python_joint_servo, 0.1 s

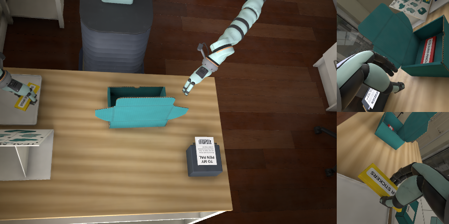R joints 41 71 -31 90 127 -78 -32, 508 -334 99, -1 -1 -100, 37 93 -1, 36, tips 13 15 104, 17 64 105, 3 64 105. L joints 31 88 -32 119 96 -33 4, 482 269 153, 19 -18 -97, -72 65 -26, 25, tips 12 -20 105, 18 -58 105, 3 -58 105. Torso joints 208. Base. Camera 1066 -64 1221, -40 21 -89, 7 98 19
right.servo_j([0.716, 1.247, -0.543, 1.563, 2.209, -1.358, -0.562])
right.gripper.move(0.036)
right.move_thumb(0.013, 0.015, 0.104)
right.move_index(0.017, 0.064, 0.105)
right.move_middle(0.003, 0.064, 0.105)
left.servo_j([0.546, 1.532, -0.551, 2.082, 1.676, -0.582, 0.062])
left.gripper.move(0.025)
left.move_thumb(0.012, -0.020, 0.105)
left.move_index(0.018, -0.058, 0.105)
left.move_middle(0.003, -0.058, 0.105)
torso.move(0.208)
base.move(0.000, 0.000, 0.000)

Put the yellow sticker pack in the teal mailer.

right.servo_j([0.747, 1.258, -0.608, 1.726, 2.016, -1.184, -0.289])
right.gripper.move(0.021)
right.move_thumb(0.014, 0.034, 0.100)
right.move_index(0.018, 0.051, 0.102)
right.move_middle(0.003, 0.057, 0.103)
left.servo_j([0.546, 1.533, -0.550, 2.082, 1.677, -0.582, 0.062])
left.move_thumb(0.012, -0.020, 0.104)
